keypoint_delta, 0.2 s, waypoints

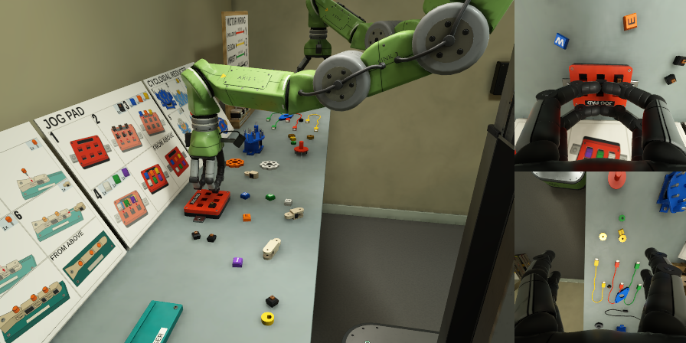R 204 240 1339, 0 100 0, -100 0 8, 126, tips 18 -74 147, 18 74 147, -18 74 147, -18 -74 147. L -118 392 815, 0 100 0, -19 0 -98, 0, tips 19 9 131, 18 -7 131, -18 -6 130, -18 6 130. Base. Camera 445, 0 40 92, 100 1 0

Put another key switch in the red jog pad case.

R500500500i500500500m500500500 L500514500501500505499500496t500492495i500513492m500510493r500490493 B500500500
